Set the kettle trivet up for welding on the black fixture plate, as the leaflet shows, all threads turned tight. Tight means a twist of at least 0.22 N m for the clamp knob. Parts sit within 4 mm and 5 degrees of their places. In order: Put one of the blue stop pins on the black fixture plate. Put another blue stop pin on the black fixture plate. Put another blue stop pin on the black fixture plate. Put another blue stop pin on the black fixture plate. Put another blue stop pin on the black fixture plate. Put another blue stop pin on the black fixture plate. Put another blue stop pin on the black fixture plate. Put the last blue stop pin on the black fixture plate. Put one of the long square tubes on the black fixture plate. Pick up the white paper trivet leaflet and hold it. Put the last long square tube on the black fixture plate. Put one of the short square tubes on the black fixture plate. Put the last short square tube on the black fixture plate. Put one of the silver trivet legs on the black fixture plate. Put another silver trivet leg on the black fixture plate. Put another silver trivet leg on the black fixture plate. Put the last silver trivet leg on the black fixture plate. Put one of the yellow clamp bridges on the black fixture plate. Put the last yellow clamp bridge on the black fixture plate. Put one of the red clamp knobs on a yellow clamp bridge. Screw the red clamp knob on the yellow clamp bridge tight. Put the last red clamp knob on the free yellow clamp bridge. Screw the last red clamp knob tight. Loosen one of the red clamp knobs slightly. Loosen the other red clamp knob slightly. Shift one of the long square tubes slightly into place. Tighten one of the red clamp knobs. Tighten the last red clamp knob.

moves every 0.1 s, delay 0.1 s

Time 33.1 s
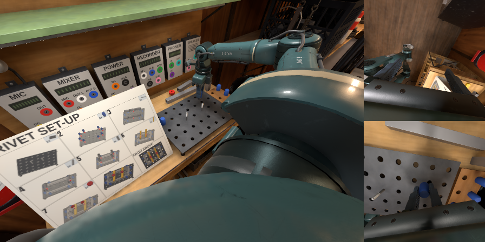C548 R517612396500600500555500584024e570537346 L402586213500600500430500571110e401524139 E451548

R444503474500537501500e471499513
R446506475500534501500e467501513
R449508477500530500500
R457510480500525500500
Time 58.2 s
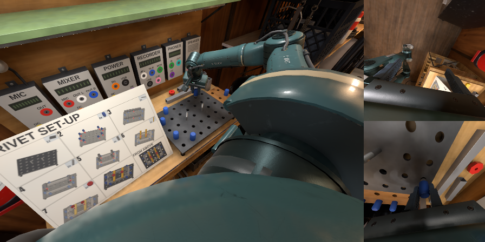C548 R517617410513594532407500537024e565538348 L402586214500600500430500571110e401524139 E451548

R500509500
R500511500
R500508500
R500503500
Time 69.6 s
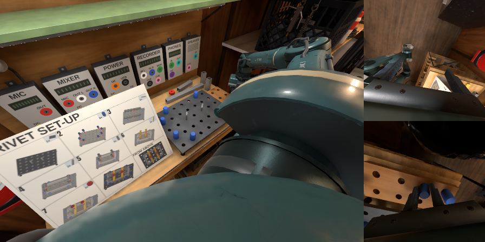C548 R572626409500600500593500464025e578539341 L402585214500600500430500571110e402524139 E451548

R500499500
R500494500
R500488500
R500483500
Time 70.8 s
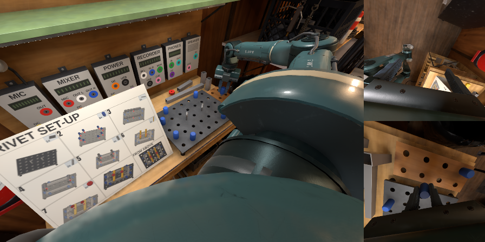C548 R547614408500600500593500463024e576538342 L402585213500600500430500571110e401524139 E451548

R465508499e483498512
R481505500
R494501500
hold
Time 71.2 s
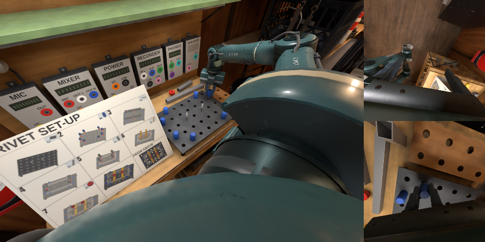C548 R534617408500600500593500464024e571538345 L402586213500600500430500571110e402524138 E451548

hold
hold
hold
R501501501
R501503501
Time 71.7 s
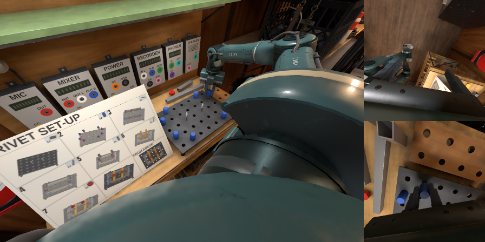C548 R534617408500600500593500463024e571538345 L402586214500600500430500571110e401524139 E451548

R500505500
R499508500
R500510500
R500508500
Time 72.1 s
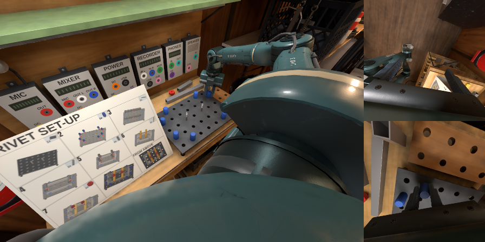C548 R534621408500600500593500463024e569539346 L402586214500600500430500571110e401524139 E451548

R500504500
hold
R500500500
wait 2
R500500500500500499513
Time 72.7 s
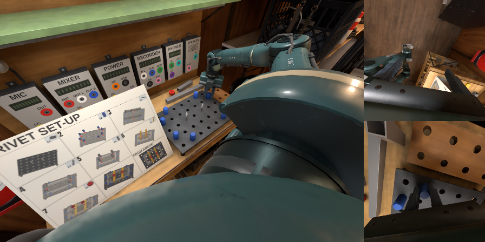C548 R534622408500600500593500463024e569539346 L402586214500600500430500571110e401524139 E451548

hold
hold
hold
R500496500
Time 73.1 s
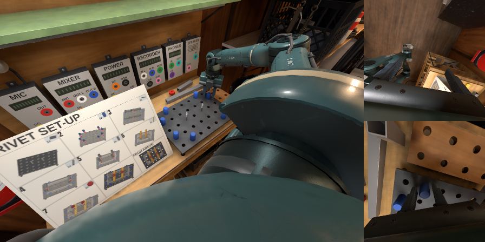C548 R534622408501600500593500463037e568539347 L402586214500600500430500571110e401524139 E451548

R500488500
R500479499
R500472499
R507475498
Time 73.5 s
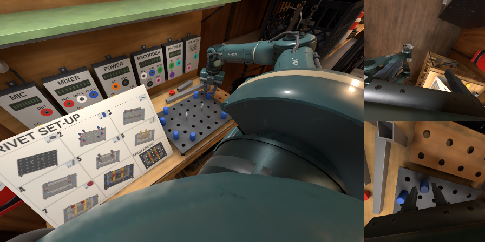C548 R534616408500600500593500463037e570538346 L402586214500600500430500571110e401524139 E451548

R519483496
R532491493
R542498490
R549504489
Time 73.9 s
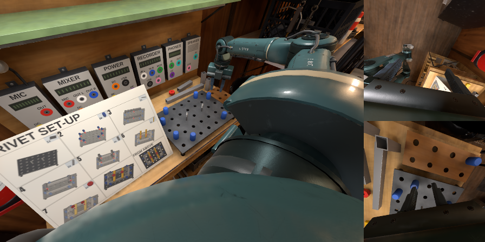C548 R547609405500600500593500463037e580537339 L402586214500600500430500571110e401524139 E451548

R552509488e524501478
R551511488e521502479
R549512489e517502481
R544511491500500501500e513501484
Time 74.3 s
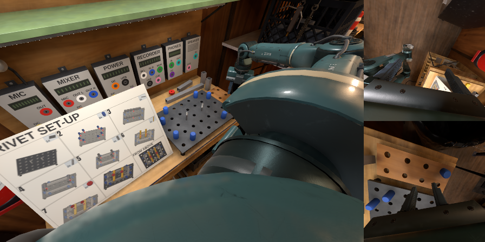C548 R567612400500600500593500464037e588536332 L402585214500600500430500571110e401524139 E451548

R537510492e510501488
R525507494
R511503497
hold
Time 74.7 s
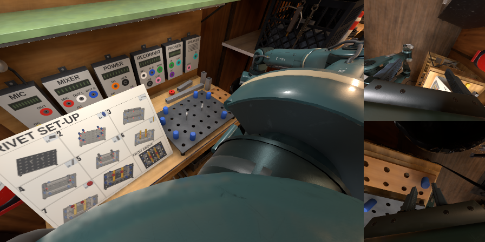C548 R581616397499600500593501464037e593537326 L402585214500600500430500571110e401524139 E451548

hold
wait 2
R500508500
R500516500
R500520500
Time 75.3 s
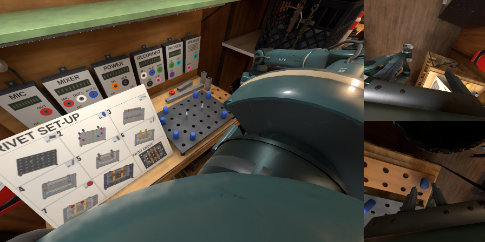C548 R581618397500600500593500464037e592537328 L402585214500600500430500571110e402524139 E451548

R500520500
R500514500
R499506500
R500502500
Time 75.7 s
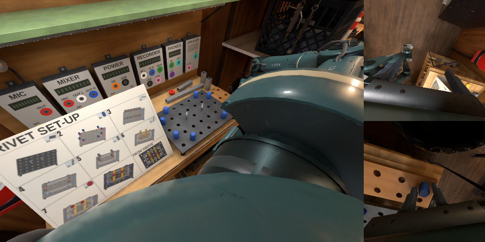C548 R581625397500600500593500464037e590537330 L402585214500600500430500571110e401524139 E451548

hold
hold
R500500500500500500463
hold
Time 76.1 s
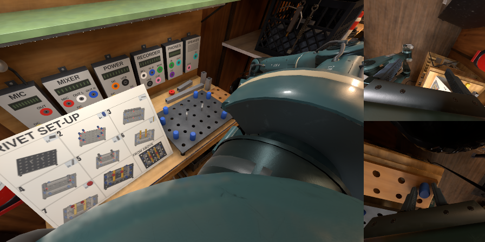C548 R581626397500600500593500464032e590537330 L402585214500600500430500571110e401524139 E451548

hold
hold
R500499500
R500494500
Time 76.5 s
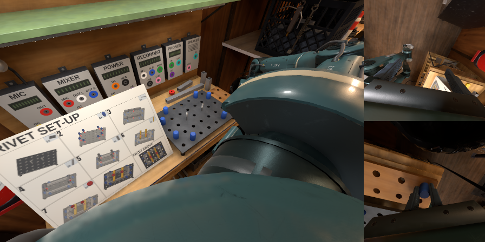C548 R581626397500600500593500464024e590537330 L402585214500600500430500571110e401524139 E451548

R500488500
R500482500
R497479499
R488481496
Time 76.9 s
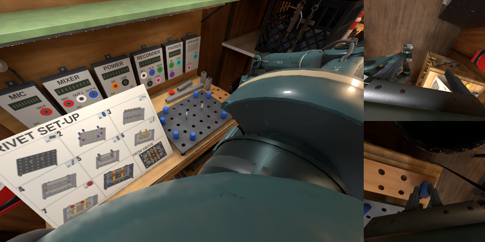C548 R581620397500600500593500464024e591537328 L402585214500600500430500571110e401524139 E451548

R476486493
R466490491e501502497
R460494489e500503500
R458499488
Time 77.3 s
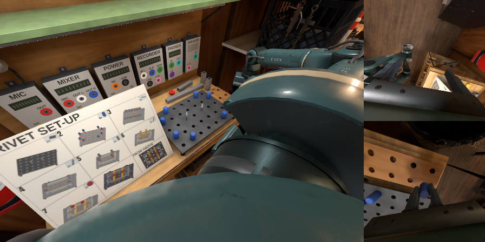C548 R570614394500600500593500463024e594537326 L402586213500600500430500571110e401524139 E451548

R459503487
R463505489
R471507492500500500500
R484505495
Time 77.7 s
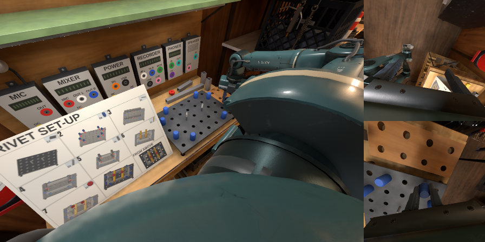C548 R551617389500600500593500464024e591537329 L402586213500600500430500571110e401524139 E451548

R495501498
hold
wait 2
R500502501
R500506501
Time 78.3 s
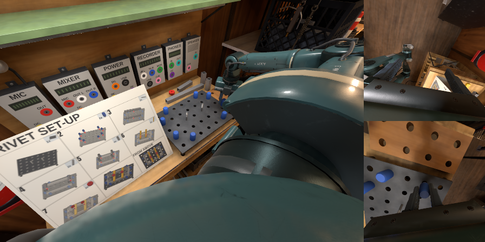C548 R550617388500600500593500463024e590537329 L402586214500600500430500571110e401524139 E451548

R500509500
R500511500
R500508500
R500504500
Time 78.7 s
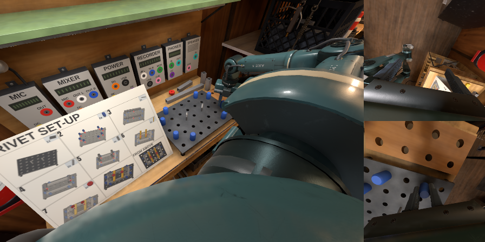C548 R550622388500600500593500464024e589537331 L402586214500600500430500571110e401524139 E451548

hold
hold
hold
R500500500500500500513
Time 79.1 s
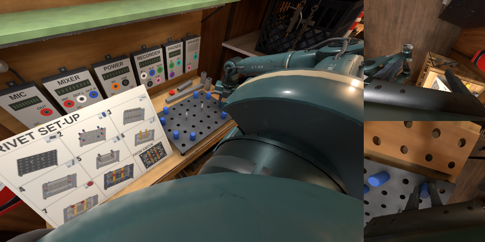C548 R550622388500600500593500464024e589537331 L402586214500600500430500571110e401524139 E451548

hold
hold
hold
R500496500
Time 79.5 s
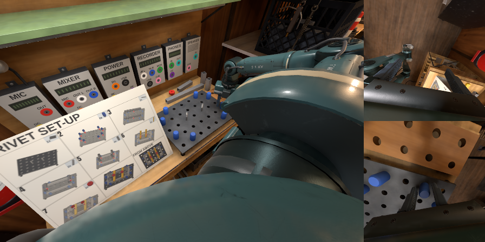C548 R550622388500600500593500464037e589537331 L402586214500600500430500571110e401524139 E451548

R500487500
R500479500
R500473500
R495472506500505500500
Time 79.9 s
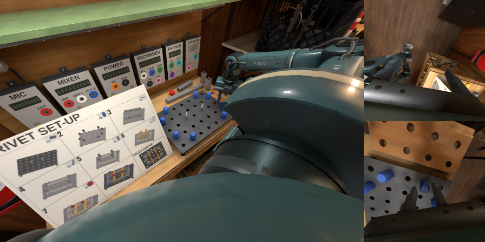C548 R550615388500600500593500464037e590536329 L402586214500600500430500571110e401524139 E451548

R485476517500513500500
R476483528500520500500
R472488534500524500500
R472491534500525500500
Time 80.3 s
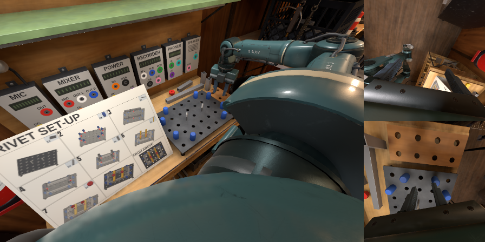C548 R541605399500600500580500439037e583536337 L402586213500600500430500571110e401524139 E451548

R474494530500523500500
R482496522500516500500
R492499510500507500500
hold
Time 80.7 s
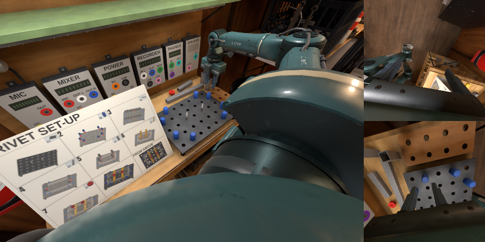C548 R533604408500600500563500422037e572537345 L402586213500600500430500571110e402524138 E451548

hold
hold
B499498505
B498492519
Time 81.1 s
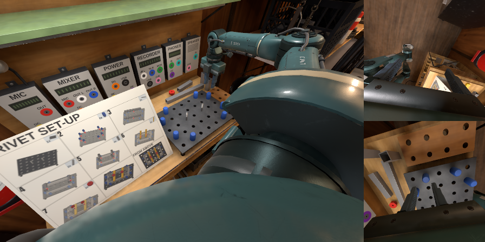C548 R533604408500600500563500422037e572537345 L402586214500600500430500571110e401524139 E451548

B496484537
B494478549
B494477552
B495480545
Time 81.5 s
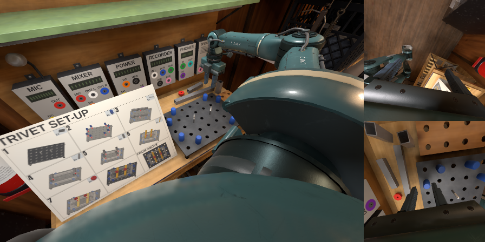C548 R533604408500600500563500422037e572537345 L402586214500600500430500571110e401524138 E451548

B497487529
hold
hold
hold
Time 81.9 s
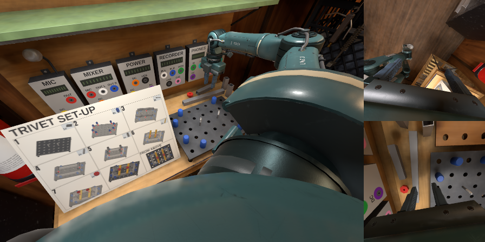C548 R533604408500600500563500422037e572537345 L402586214500600500430500571110e401524138 E451548

hold
hold
hold
hold
R496512505500504500500
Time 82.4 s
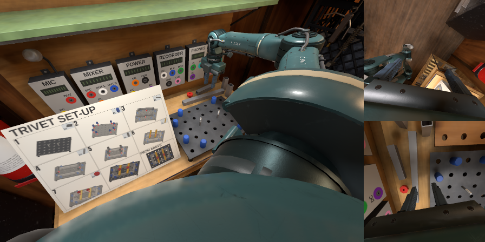C548 R533604408500600500563500422037e572537345 L402586214500600500430500571110e401524139 E451548

R493524510500508500500
R490532514500510500500
R489534515500511500500
R490532514501510499500
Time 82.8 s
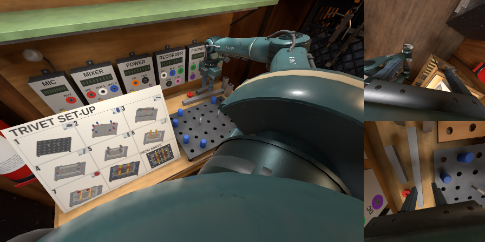C548 R530613412500600500555500416037e566539348 L402586213500600500430500571110e401524139 E451548

R492527512501509499500
R495515507
hold
hold
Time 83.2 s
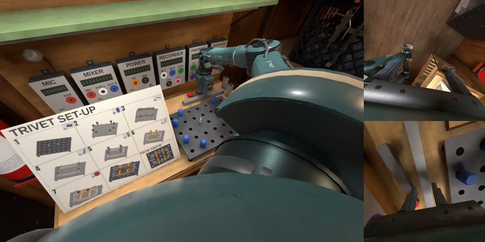C548 R527624417500600500544500410037e556544352 L402586213500600500430500571110e402524138 E451548

hold
hold
R501499499501493500500
R502498497501484500500
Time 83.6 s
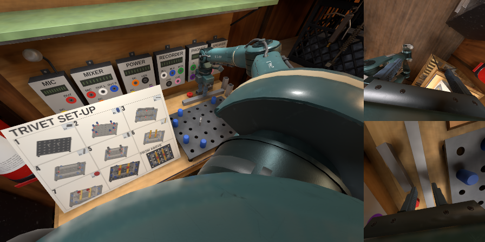C548 R527624417500600500545500411037e556544351 L402586214500600500430500571110e401524139 E451548

R503497495502476499500
R503497495503470499500
R504497494503465498500
R505496494503462497500
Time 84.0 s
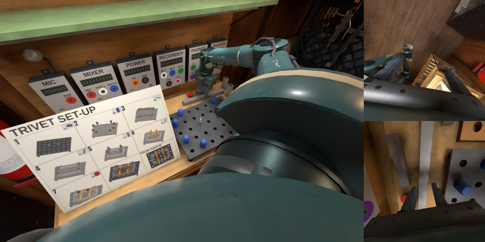C548 R528623415501600504576502435037e562542349 L402586214500600500430500571110e401524139 E451548

R504495494502458497500
R504496494502455496500
R504497494502454494500
R504497495502453493500
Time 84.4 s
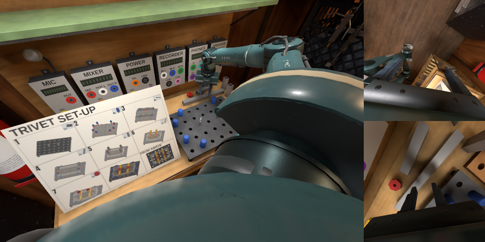C548 R530621412502600509600498495037e568541347 L402586214500600500430500571110e401524139 E451548

R504497496501452493500
R503497497499452492500
R502499499498452491500
R501500501498453491500e498498502
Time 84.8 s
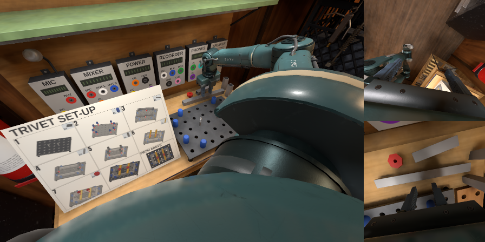C548 R531619411505599513582488555037e570540346 L402586214500600500430500571110e401524139 E451548

R500501503497455491500
R498502505495457491500
R497504506494459491500
R497505508493462491500
